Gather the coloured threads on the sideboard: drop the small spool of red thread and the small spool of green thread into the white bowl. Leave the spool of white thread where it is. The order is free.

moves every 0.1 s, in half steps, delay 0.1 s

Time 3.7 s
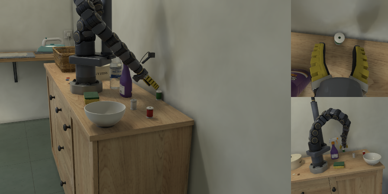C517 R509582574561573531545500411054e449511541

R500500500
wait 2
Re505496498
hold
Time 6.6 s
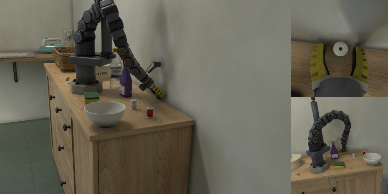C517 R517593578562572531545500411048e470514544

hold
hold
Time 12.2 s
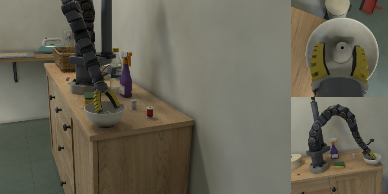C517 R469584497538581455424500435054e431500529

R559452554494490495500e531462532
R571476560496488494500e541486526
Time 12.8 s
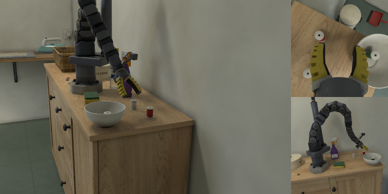C517 R490576516549574455432500426054e444493537

R554536532493488492500e538550498
R536532521494492495500e526544497
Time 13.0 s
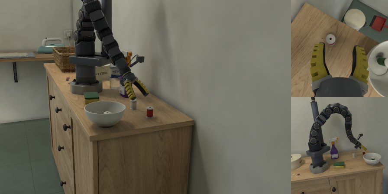C517 R497579520554571456436501423054e450497537

R521522512495494496500e514530498
R509512504
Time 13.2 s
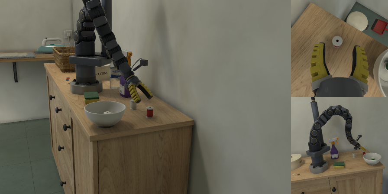C517 R501582522556569455438500421054e453502537

hold
hold
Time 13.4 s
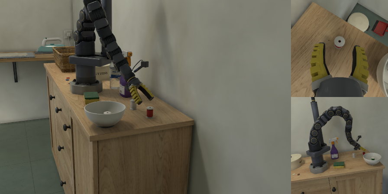C517 R501584523557569456439500421054e454504537

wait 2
R508516493
R517530488
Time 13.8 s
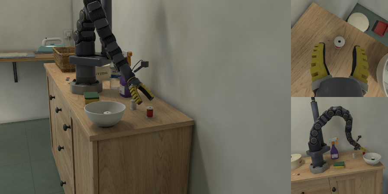C517 R502584522557569456439500421054e454504537

R521538483
R523538484
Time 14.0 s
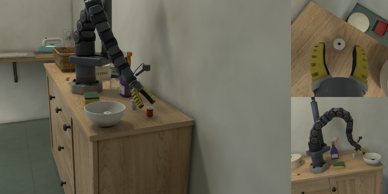C517 R504588521557569455439500421054e455508536

R517532488
R510520493
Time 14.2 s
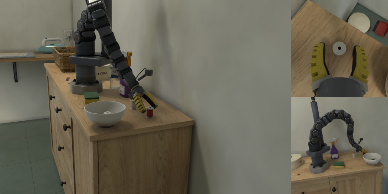C517 R506592519557569456439500421054e458512536

R504510497
hold
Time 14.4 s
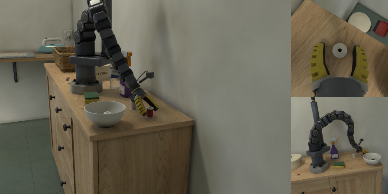C517 R507594518557569456439500421054e459514536

hold
R500500500502500501460
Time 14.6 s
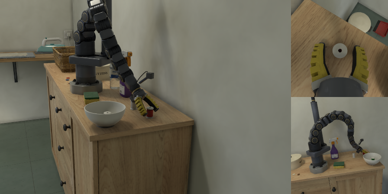C517 R507594518557569456439500421054e460514536

R500500500502500501460
R500500500500500500460
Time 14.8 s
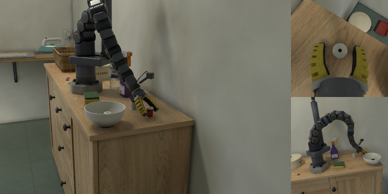C517 R507594518557569456439501421049e460514536

R501500498498500499474
hold
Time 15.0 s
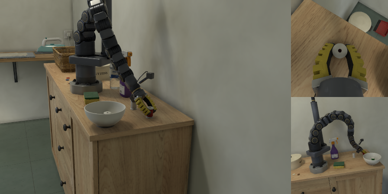C517 R507594518557569456439500421019e460514536

hold
hold
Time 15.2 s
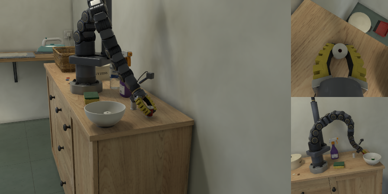C517 R507594518557569456439500421017e460514536

hold
hold
R500500500500500500490
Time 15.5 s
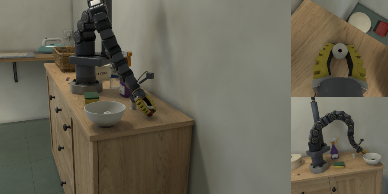C517 R507594518557569456439500421016e460514536

hold
hold
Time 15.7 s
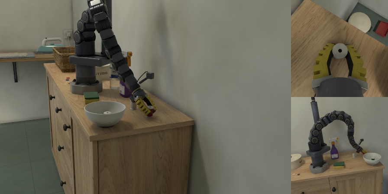C517 R507594518557569456439500421016e460514536

R500496500
R500480500
